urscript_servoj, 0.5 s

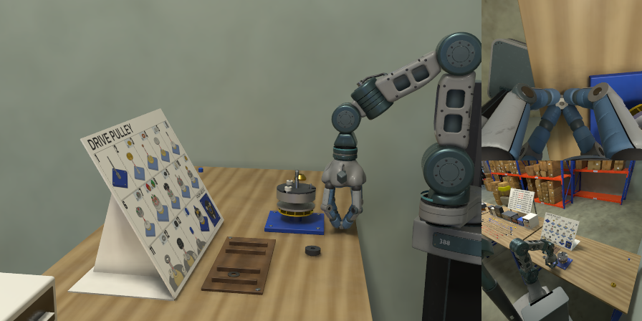R joints 6 67 -9 139 0 50 44, 295 -245 33, 0 0 -100, -45 -89 0, 12, tips 0 -16 158, 17 0 157, 0 15 158, -15 0 158. Torso joints 534. Base. Camera 1599 252 473, -83 -51 -21, -52 85 1
servoj([0.1009, 1.1714, -0.1493, 2.4178, 0.0027, 0.8737, 0.7664])
rq_move(235)
set_thumb([0.000, -0.016, 0.158])
set_index([0.017, 0.000, 0.157])
set_middle([0.000, 0.015, 0.158])
set_ring([-0.015, 0.000, 0.158])
set_torso([0.534])
set_base([0.000, 0.000, 0.0000])

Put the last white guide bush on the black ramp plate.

servoj([0.0992, 1.1730, -0.1914, 2.3807, 0.0033, 0.9542, 0.7658])
rq_move(255)
set_thumb([0.000, -0.010, 0.154])
set_index([0.008, 0.000, 0.153])
set_middle([0.000, 0.004, 0.153])
set_ring([-0.007, 0.000, 0.154])
